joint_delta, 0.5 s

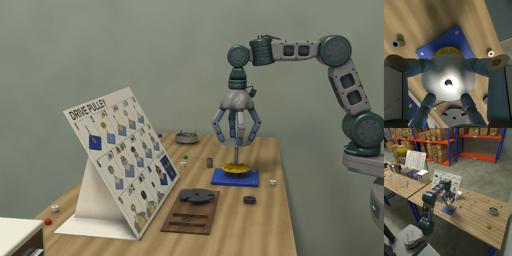R joints 28 -40 18 83 2 79 -102, 601 3 143, 0 -1 -100, -38 93 -1, 76, tips 0 -48 157, 49 0 157, 0 47 157, -46 0 157. Torso joints 534. Base. Camera 362 1422 473, 26 -94 -21, -96 -27 1

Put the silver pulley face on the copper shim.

R499491504510528489483485t500522494i466500489m500467489r533500489
